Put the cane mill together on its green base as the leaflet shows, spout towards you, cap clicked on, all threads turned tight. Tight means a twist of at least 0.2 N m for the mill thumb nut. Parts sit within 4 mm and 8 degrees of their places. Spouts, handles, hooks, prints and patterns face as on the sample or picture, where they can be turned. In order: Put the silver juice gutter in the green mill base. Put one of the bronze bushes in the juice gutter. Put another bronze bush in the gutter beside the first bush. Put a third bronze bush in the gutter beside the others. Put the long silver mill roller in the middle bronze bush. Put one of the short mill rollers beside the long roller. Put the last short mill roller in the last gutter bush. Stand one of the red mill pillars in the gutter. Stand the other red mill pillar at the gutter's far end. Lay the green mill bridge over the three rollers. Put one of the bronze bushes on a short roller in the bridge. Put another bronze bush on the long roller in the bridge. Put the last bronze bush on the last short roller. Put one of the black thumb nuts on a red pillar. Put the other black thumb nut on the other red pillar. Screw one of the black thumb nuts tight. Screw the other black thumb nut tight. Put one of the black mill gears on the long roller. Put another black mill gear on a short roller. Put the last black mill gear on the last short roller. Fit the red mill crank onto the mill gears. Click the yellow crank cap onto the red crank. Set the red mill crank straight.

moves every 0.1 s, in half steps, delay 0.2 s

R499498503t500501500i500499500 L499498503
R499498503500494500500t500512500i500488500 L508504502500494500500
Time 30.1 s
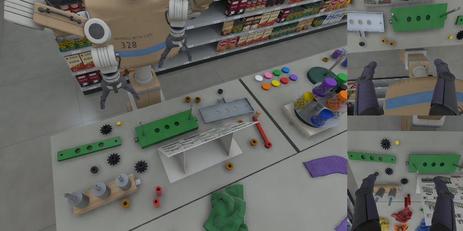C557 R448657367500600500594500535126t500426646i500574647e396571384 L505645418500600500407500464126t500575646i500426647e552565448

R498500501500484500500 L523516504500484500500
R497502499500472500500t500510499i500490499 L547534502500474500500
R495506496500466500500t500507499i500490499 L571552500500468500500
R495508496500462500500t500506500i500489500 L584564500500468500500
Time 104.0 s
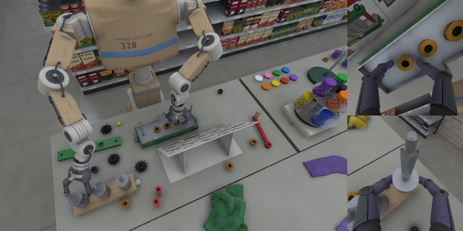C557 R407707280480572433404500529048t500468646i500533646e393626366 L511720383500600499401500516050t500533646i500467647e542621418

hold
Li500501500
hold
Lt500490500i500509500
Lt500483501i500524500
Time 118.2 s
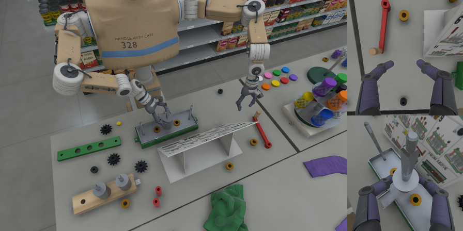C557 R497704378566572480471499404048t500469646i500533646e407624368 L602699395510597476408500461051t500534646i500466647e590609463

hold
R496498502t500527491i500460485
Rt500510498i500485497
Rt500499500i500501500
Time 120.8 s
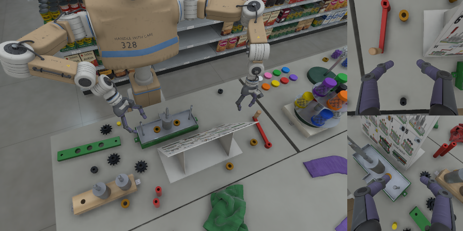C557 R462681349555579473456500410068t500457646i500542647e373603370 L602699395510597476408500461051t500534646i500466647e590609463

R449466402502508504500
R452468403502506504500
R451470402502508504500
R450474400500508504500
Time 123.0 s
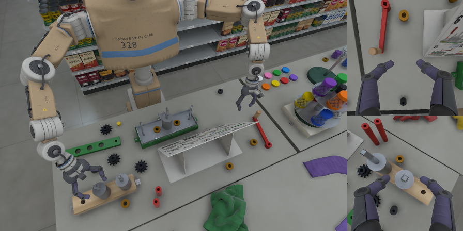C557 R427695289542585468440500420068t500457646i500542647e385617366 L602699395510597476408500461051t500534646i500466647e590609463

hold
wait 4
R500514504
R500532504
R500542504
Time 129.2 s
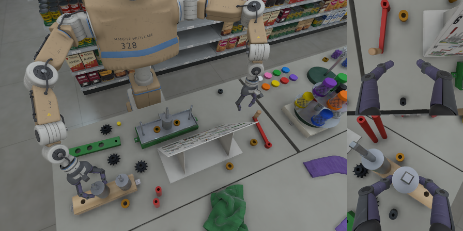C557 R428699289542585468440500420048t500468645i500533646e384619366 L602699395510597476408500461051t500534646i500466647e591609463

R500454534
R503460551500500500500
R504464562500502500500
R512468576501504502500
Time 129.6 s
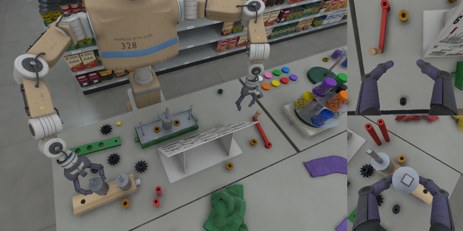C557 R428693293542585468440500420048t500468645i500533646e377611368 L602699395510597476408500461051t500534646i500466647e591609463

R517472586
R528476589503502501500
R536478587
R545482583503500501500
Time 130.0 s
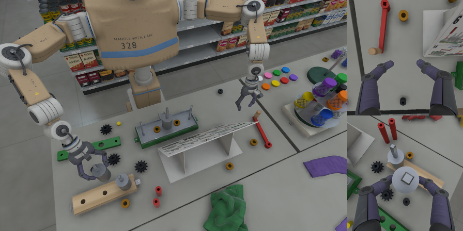C557 R432689311540585467438500422048t500468645i500533646e368605371 L602698395510597476408500461051t500534646i500466647e591609463

R552484579501498502500
R561486574503494501500
R563486566503492501500
R566484558501492502500
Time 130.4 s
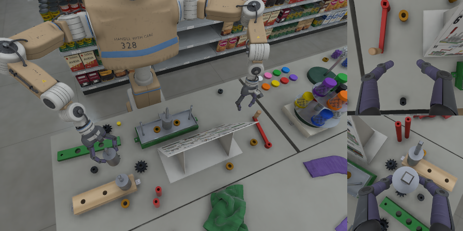C557 R440688324540586468438500422048t500468645i500533646e369603371 L602698395510597476408500461051t500534646i500466647e591609463

R571484555501490502500e566488487
R572482552501488502500e565488490
R570482548500488500500e564490492
R566480550500488500500e562488496
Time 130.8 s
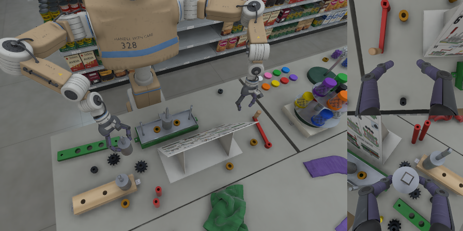C557 R457687337541587472444500417048t500468645i500533646e380600369 L602699395510597476408500461051t500534646i500466647e591609463

R565478551499488498500e558490498
R558476557501486497500e553492501
R554478562501486497500e552490503
R545476566499488498500e546490505
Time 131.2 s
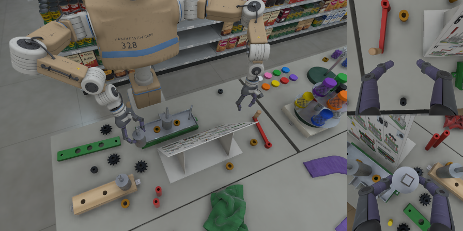C557 R469685345543587475450500413048t500468645i500533646e391598369 L602699395510597476408500461051t500534646i500466647e591609463

R541474571499488498500e545486507
R532474571498490496500e536486508
R522478570498492496500e532488508
R512480560499494498500e524490507
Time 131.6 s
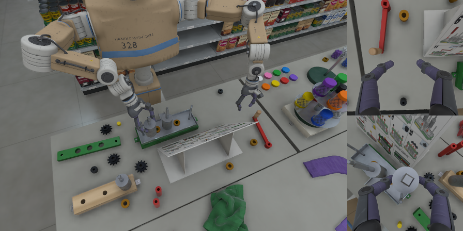C557 R480683359545587479458500409048t500468645i500533646e400596370 L602699395510597476408500461051t500534646i500466647e591609463

R504482548501494497500e517494507
R501484536e513492507
R498488526499496498500e512496505
Re508498502
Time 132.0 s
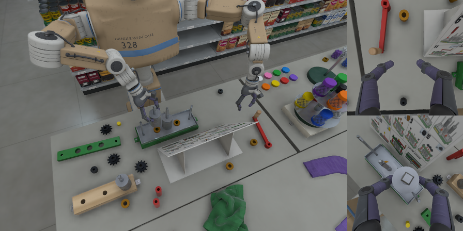C557 R483681371548586480462500408048t500468645i500533646e403594371 L602699395510597476408500461051t500534646i500466647e590609463

R495488507500498500500
hold
hold
hold
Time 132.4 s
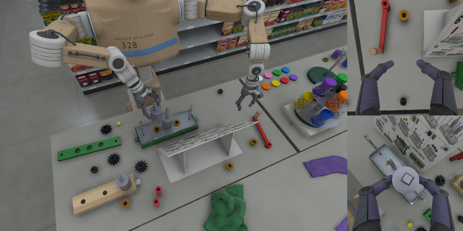C557 R483681372548586481463500407048t500468645i500533646e404594371 L602699395510597476408500461051t500534646i500466647e590609463

hold
R496490500
R493490499
R493490499
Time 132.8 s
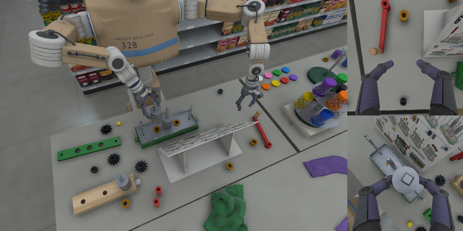C557 R483681372548586481463500407048t500468645i500533646e404594371 L602699395510597476408500461051t500534646i500466647e590609463

R494490501
hold
hold
hold
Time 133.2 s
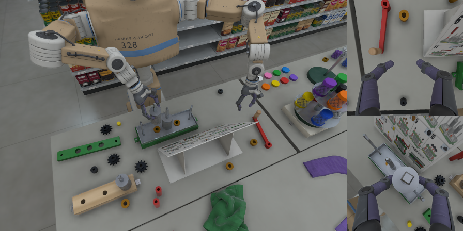C557 R483681372548586481463500407048t500468645i500533646e403594371 L602699395510597476408500461051t500534646i500466647e590609463

hold
hold
R496494502500502500500
R496500502
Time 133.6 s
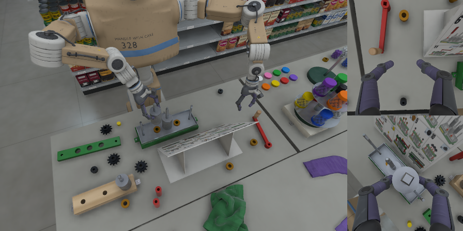C557 R483681372548586481463500407048t500468645i500533646e403594371 L602699395510597476408500461051t500534646i500466647e590609463

R497512504
R496520505
R495532503
R495536503498500501500e515532494
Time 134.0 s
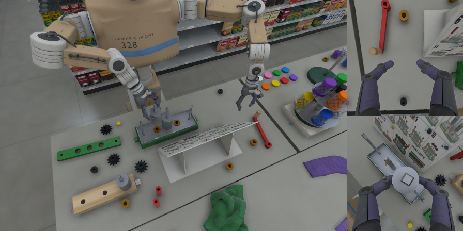C557 R483684372547586481462500407048t500468645i500533646e405597370 L602699395510597476408500461051t500534646i500466647e590609463

R495536503e516530496
R496530505e511528496
R495518503e505520497
R495510503e504514498
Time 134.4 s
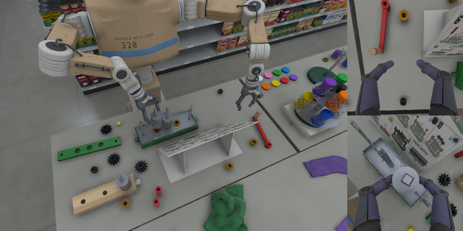C557 R483695372546586480462499407048t500468645i500533646e407604369 L602699395510597476408500461051t500534646i500466647e590609463

Re502506499
R495492503
hold
hold
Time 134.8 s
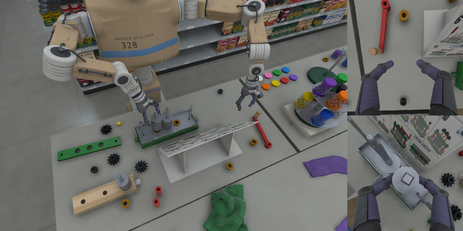C557 R483697372547586480462499407048t500468645i500533646e407606369 L602699395510597476408500461051t500534646i500466647e590609463

hold
hold
hold
R495492503
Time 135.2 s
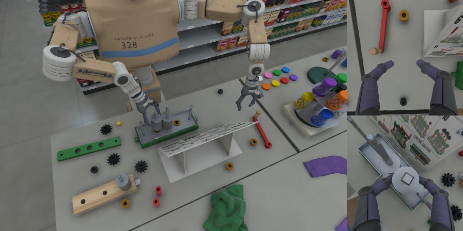C557 R483697372547586480462499407048t500468645i500533646e407606369 L602699395510597476408500461051t500534646i500466647e590609463

R495496503
R495498503
R496498502
R496500502
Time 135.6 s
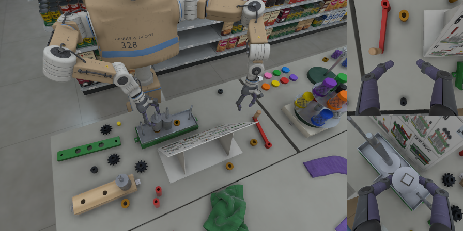C557 R483698372547586480462499407048t500468645i500533646e407607369 L602699395510597476408500461051t500534646i500466647e590609463

R496502502
R495498503
hold
hold
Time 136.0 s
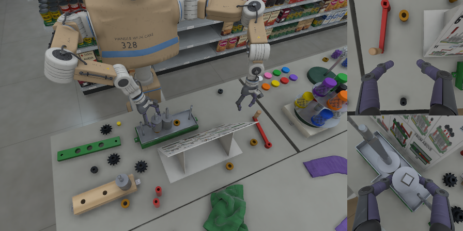C557 R483701372547586480462499407048t500468645i500533646e408609368 L602699395510597476408500461051t500534646i500466647e590609463

hold
hold
R496492502
R496496502502500499500
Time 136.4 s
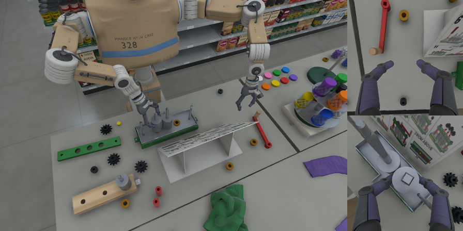C557 R483701372547586480462499407048t500468645i500533646e408609368 L602699395510597476408500461051t500534646i500466647e591609463

R496502502
R496504502
R495504503
R495502503
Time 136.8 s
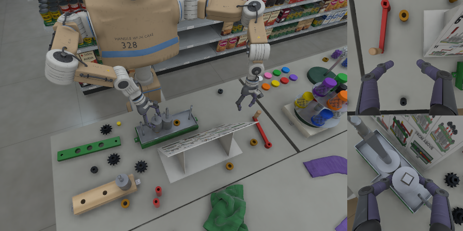C557 R483703372547586481462500407048t500468645i500533646e407611368 L602699395510597476408500461051t500534646i500466647e590609463

hold
hold
hold
R498498501t500519495i500472492
